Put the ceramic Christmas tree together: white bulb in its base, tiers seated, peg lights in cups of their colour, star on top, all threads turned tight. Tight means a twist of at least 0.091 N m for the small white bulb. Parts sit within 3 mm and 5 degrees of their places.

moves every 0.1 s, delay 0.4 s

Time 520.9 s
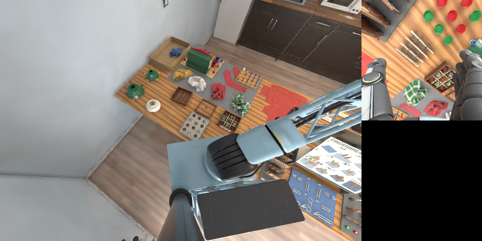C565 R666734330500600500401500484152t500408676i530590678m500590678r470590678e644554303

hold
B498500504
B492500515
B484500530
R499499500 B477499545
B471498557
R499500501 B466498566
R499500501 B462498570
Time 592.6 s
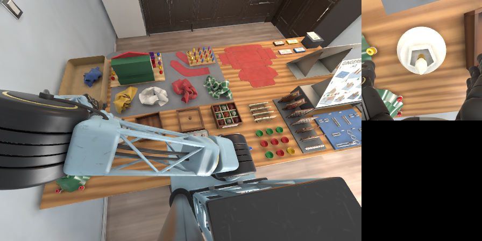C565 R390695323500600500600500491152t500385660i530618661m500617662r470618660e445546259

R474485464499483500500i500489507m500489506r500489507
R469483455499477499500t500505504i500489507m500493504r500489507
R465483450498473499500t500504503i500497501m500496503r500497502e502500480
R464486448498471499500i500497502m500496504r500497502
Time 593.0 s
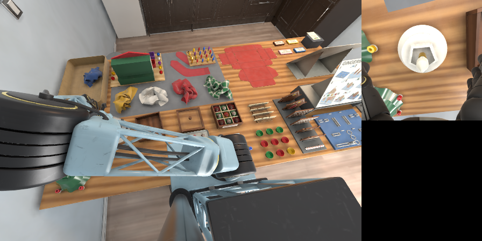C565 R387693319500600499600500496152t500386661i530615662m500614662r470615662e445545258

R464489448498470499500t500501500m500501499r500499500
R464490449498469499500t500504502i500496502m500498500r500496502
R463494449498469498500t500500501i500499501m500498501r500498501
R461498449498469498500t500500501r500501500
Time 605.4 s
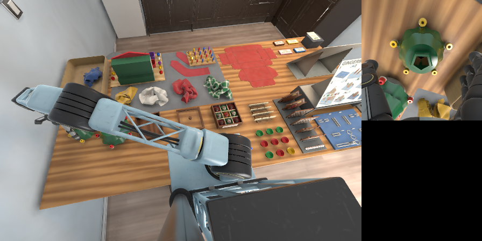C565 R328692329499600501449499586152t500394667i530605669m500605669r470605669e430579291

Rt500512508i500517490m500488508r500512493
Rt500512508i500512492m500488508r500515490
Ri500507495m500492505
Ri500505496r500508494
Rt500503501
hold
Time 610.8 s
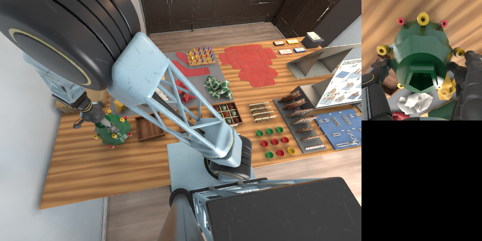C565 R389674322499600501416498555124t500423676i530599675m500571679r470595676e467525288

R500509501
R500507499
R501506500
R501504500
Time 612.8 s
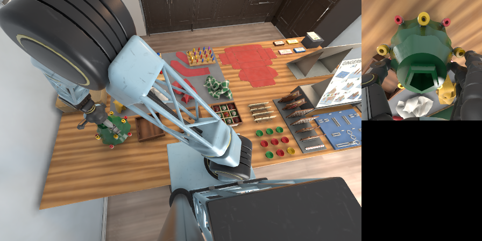C565 R389680323498600500416498555131t500421676i530599675m500575678r470595676e464528290

Rt500496499i500518487m500506499r500519488
Rt500500499r500515489
Ri500509493r500511491
R500491500i500508493r500508494
R501478500i500508493r500505496
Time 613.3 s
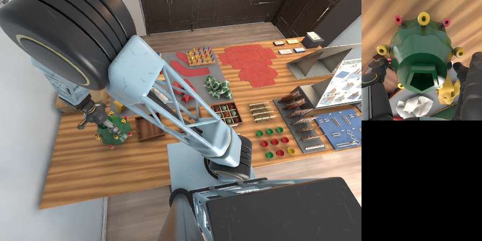C565 R389680323498600500416498555149t500413676i530614666m500585678r470614665e464528290

R501467500i500505496
R501462500i500505496
R503467503i500505496
R508476507i500502498
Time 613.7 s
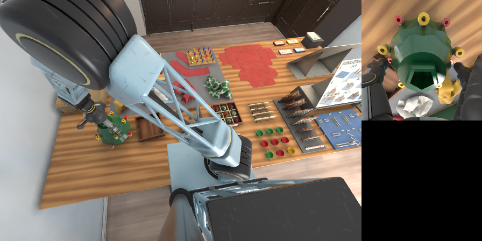C565 R389677323498600500416498555148t500413676i530619662m500585678r470624657e467526290

R522486516
R536492527
R549496535
R555499537
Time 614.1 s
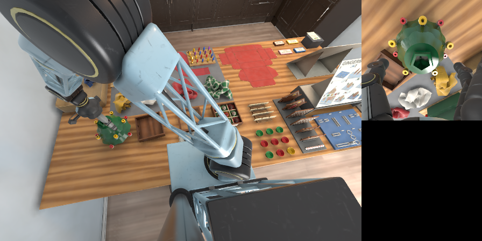C565 R391664325498600501416498555148t500413676i530624658m500585678r470625657e473521288

R558501535
R560502533
R561502532e526489508
R561503530500501499500
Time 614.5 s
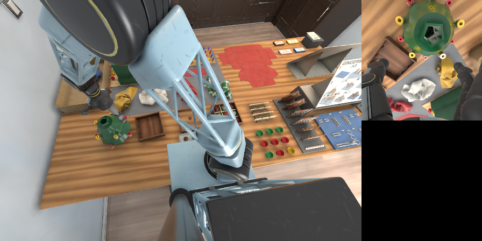C565 R408662337498600500416498555148t500413676i530624657m500585678r470625657e484515293

R561503527500502499500
R563503525
R565504523501502500500
R565504521501502500500
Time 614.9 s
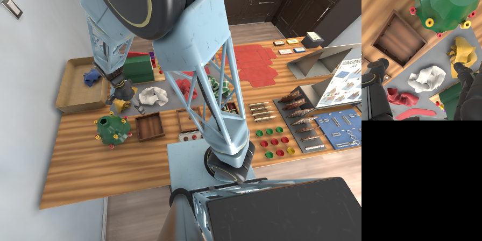C565 R432663350497600500417498555148t500413676i530624657m500585678r470625657e495511297

R565504519500503499500
R565504518500503499500
R566505516
R566504514500502499500
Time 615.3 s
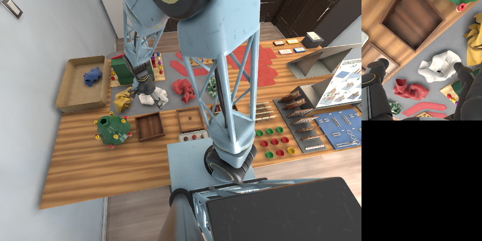C565 R458664359497600501418497557148t500413676i530624657m500585678r470625657e507507300

R567504512501503499500
R567504510501503499500e520496502
R568504508500503499500e519497503
R567504506500502499500
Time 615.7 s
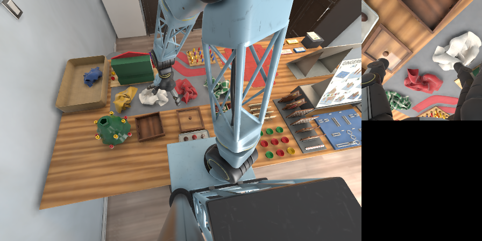C565 R485666366497600501420497560148t500413676i530624657m500585678r470625657e517505303

R567505505500502499500
R568505503500503499500
R568505501
R568506499501502499500
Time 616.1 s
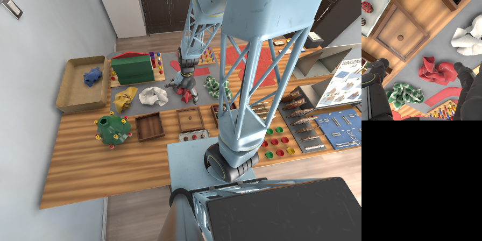C565 R512668369497600501422497563148t500413676i530624657m500585678r470625657e526503304

R567506498
R567506496500502499500
R567506495
R567506493
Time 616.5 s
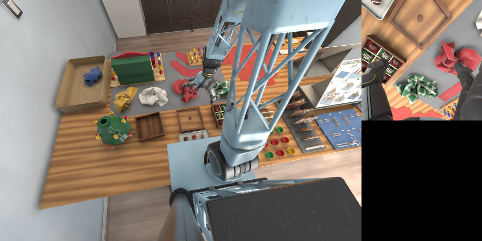C565 R539670370497600502424497565148t500413676i530624657m500585678r470625657e536503307

R563506492e522505510
R556507492
R543508493
R530507495
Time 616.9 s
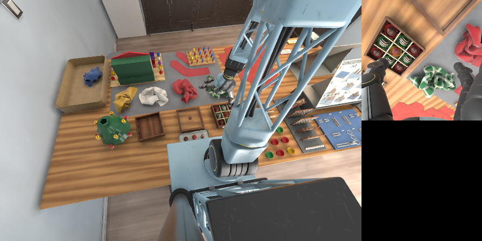C565 R569673367497600501425497566148t500413676i530624657m500585678r470625657e547504311

R517505497
hold
hold
R499500500
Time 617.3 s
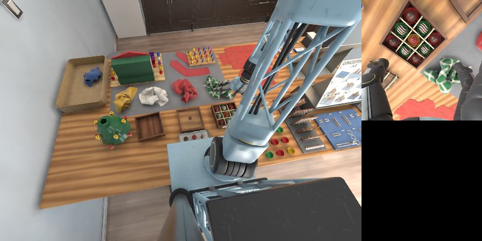C565 R585675365497600502425497566148t500413676i530624657m500585678r470625657e555506314

hold
hold
hold
B497500500
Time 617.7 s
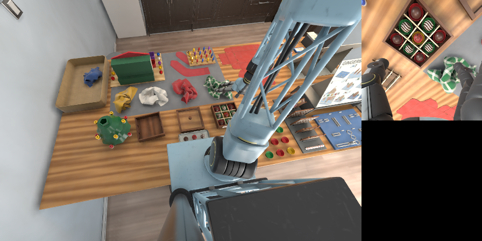C565 R586676365498600502425497566148t500413676i530624657m500585678r470625657e556507315

B488500500
B476500500
B463500500
B452500500
B443500501
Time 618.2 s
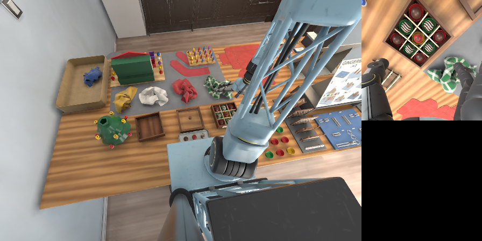C565 R586676365498600501425497566148t500413676i530624657m500585678r470625657e556507314

B437500501
B432500500
B430500500
B430500500
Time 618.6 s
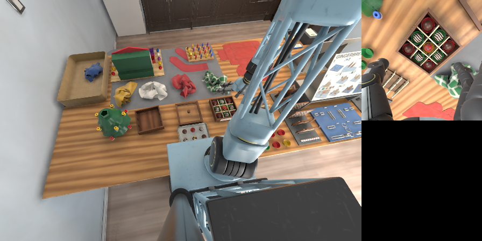C565 R586676365498600501425497566148t500413676i530624657m500585678r470625657e555507318

B433500500
R500500500 B438500500
B446500500
B455500500
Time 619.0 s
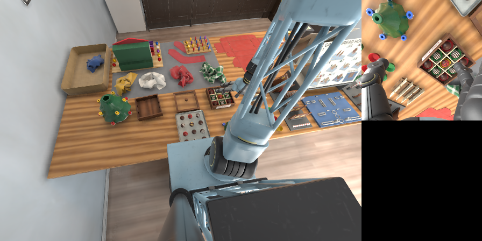C565 R586676365498600502425497566148t500413676i530624657m500585678r470625657e555507319

B466500500
B479500500
hold
hold
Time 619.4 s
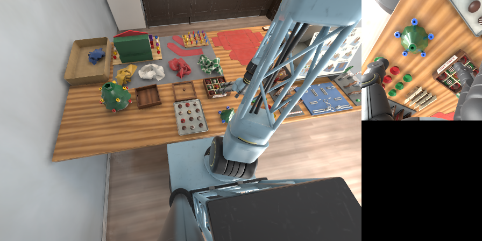C565 R586676365498600502425497566148t500413676i530624657m500585678r470625657e556507315

hold
hold
hold
hold
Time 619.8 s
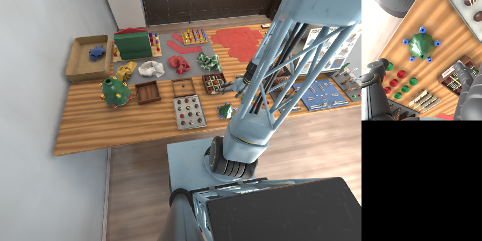C565 R586676365498600502425497566148t500413676i530624657m500585678r470625657e556507315

R499514500t500502500m500498500
R498529500t500506500m500494500
R499545501500501500500t500509500m500491500
R500550501t500511500m500490500
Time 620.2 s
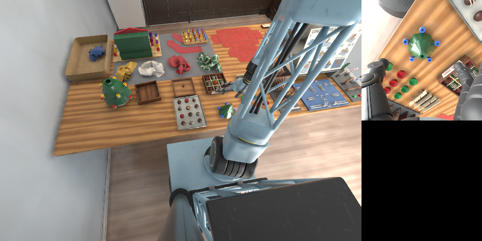C565 R586676365498600502425497566148t500413676i530624657m500585678r470625657e556507315

R500546499t500509500m500489500
R499536499t500507500m500489500
R499525499t500505500m500489500
R500517500t500506500m500489500
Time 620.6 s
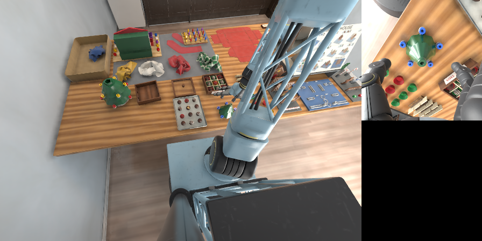C565 R586691365498600501426497567131t500422676i530624657m500576678r470625657e563515329

R501509500t500507500m500495500
R500503500t500508500m500495500
Rt500508500m500496500
Rt500508500m500496500
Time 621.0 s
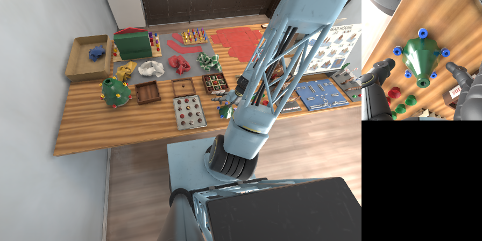C565 R585703365498600501426497567111t500429676i530624657m500563678r470625657e571522338

Rt500502500i500498501m500491500r500498502
Rt500498500i500500499m500499500r500500499
Rt500500499i500501499r500500499
Rt500504500m500502500r500501499
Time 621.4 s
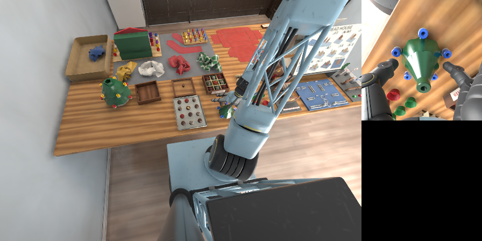C565 R585704365498600502426497567098t500437676i530624657m500558678r470625657e572523338

Rt500509500m500497500
Rt500511500m500493500
Rt500511500m500489500
Rt500509500m500488500
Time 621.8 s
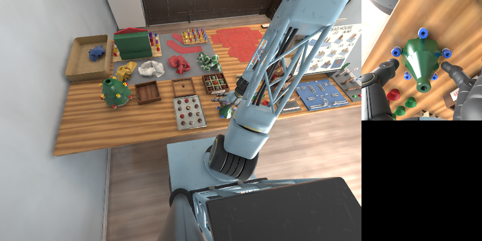C565 R585704365498600502426497567094t500439676i530625656m500556678r470625656e572523338

Rt500508500m500488500
Rt500509500m500501500
Rt500504499i500499501m500493499r500499501
Rt500512498i500494505m500480496r500493506
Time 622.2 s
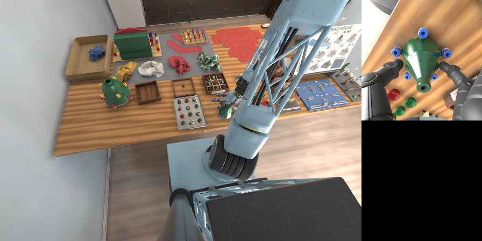C565 R585704365498600502426497567075t500449676i530625656m500547678r470625657e572523338

Rt500518496i500493506m500465491
Rt500520496i500493506m500465491r500493506
Rt500523496i500492506m500465491r500492506
R500499500i500492506m500466491r500492506
R498490500i500492506r500492506
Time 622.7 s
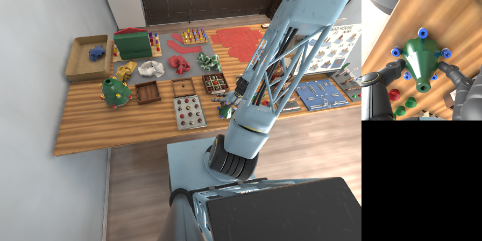C565 R585704365498600502426497567068t500452676i530621660m500544678r470620661e572523338

R495479501i500492505r500492505
R482468504i500492505r500492505
R467463508500502500500i500492505e463476473
R454465511500503500500i500492505r500493504e464477472
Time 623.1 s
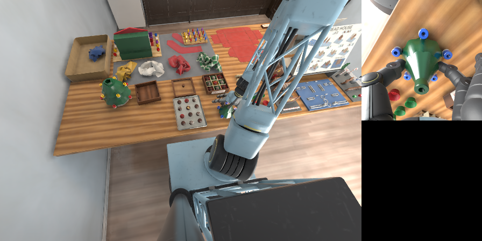C565 R585704365498600502426497567066t500453676i530613666m500542677r470613667e571522338

R449469511500503500500i500492504e471481473
R447475510499503500500i500495502e476486477
R447477510499504500500i500497501r500497501e476489480
R446479510500504500500i500497501e472491482
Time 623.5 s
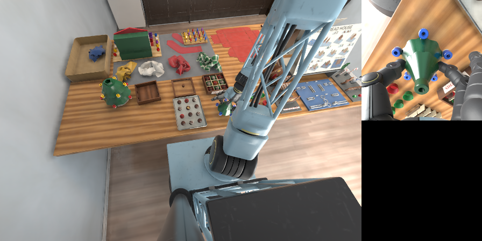C565 R576691367498600502427497568066t500453676i530604672m500542677r470605672e558513327

R445479511500505501500i500497501r500497501e471492483
R444481510500505501500r500496501
R443481510500505501500
R443482509500504501500
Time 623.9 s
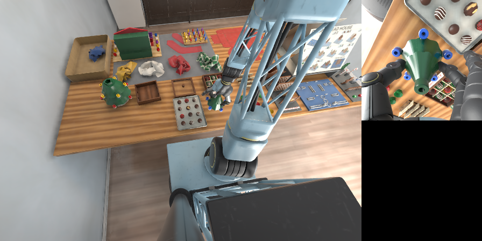C565 R555681371499600501430498572066t500453676i530597675m500542677r470599675e547508319

R443482509500504501500
R443483509500505501500
R442483509500505501500
R442484508500505500500
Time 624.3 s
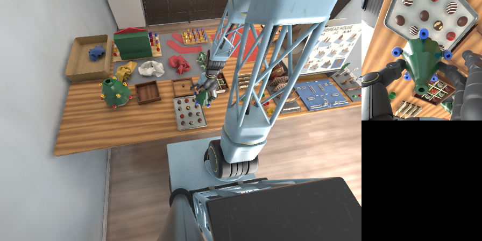C565 R530673376499600502436498577066t500453676i530595676m500542677r470594676e535506313

R443485508500505500500
R442485508500505501500
R442485508500504501500
R442485508500504501500
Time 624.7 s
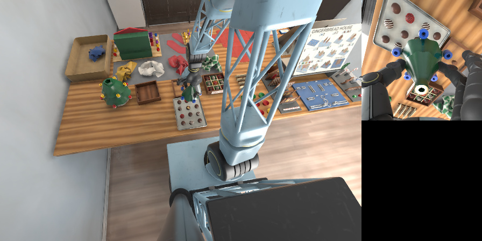C565 R509667379499600502441498580066t500453676i530595676m500542677r470594676e527505310

R442485508500505501500
R441486508500505501500
R442486507501505501500
R442487507501504500500
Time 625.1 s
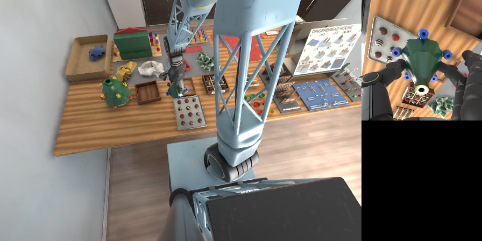C565 R486661382499600502446498584066t500453676i530595676m500542677r470594676e518507310

R441486507500504500500e472511503
R441487508500504501500e471513505
R441488508500504501500
R442488508500504501500
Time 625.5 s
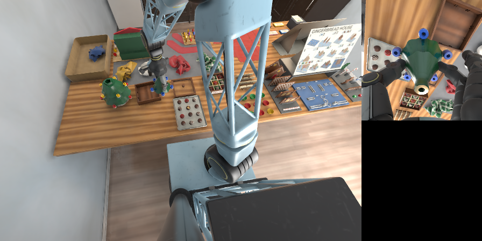C565 R462656385499600502453498588066t500453676i530595676m500542677r470594676e508510311

R441489508500504501500
R441490508501504501500
R441491507501503501500
R441492508500503501500
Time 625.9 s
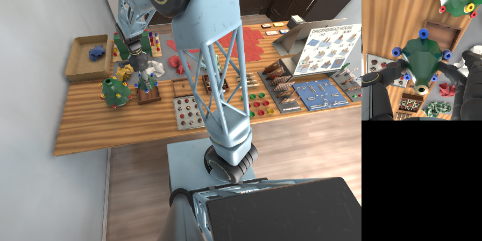C565 R435650388500600502458498591066t500453676i530595676m500542677r470594676e496516313

R441493509
R441496509500501500500
R441498508
R444504508
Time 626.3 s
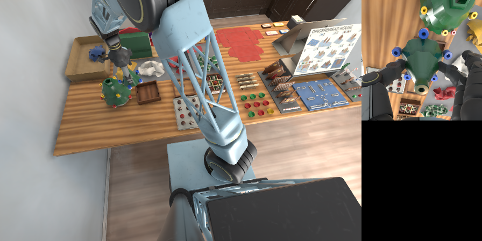C565 R411646392499600502463498593066t500453676i530595676m500542677r470594676e484525317

R450511508501500501500
R465516506
R480518503
R494513501
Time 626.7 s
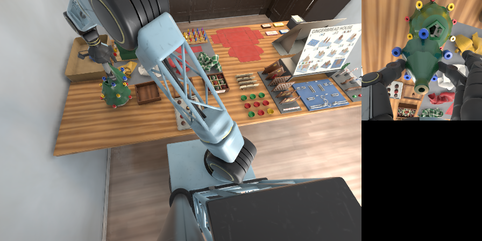C565 R390646395500600502464499593066t500453676i530595676m500542677r470594676e470539322

hold
R501500500
hold
hold
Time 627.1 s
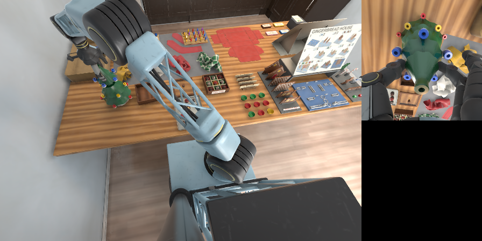C565 R377652397500600502464498593066t500453676i530595676m500542677r470594676e463548325

R500505500499500500500
R499510500
R499513501
R500510500
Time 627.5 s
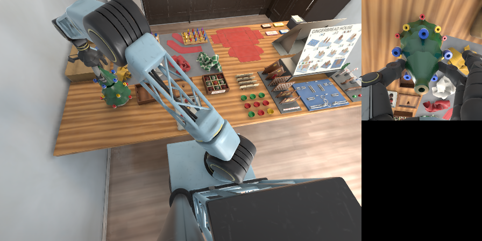C565 R377653397499600502464498593066t500453676i530595676m500542677r470594676e463548325

R501508499
R501508500
hold
hold
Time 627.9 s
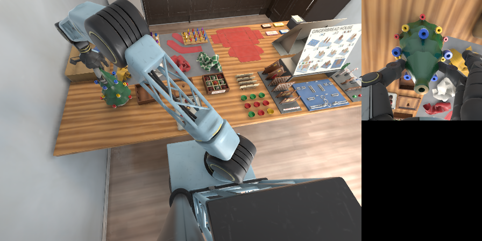C565 R377658397500600501464499593066t500453676i530595676m500542677r470594676e462550327

hold
hold
R501501500500500500500t500511498m500482497
Rt500499500m500499500
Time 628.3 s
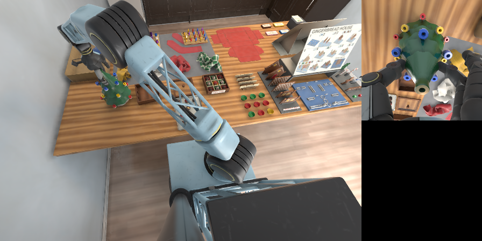C565 R377660397500600501464499593066t500454676i530595676m500542677r470594676e461551327

Rm500500501
Rt500499500m500501500
Rt500499500
Ri500502499m500500499r500502499
Rt500494500i500504498m500504500r500504498
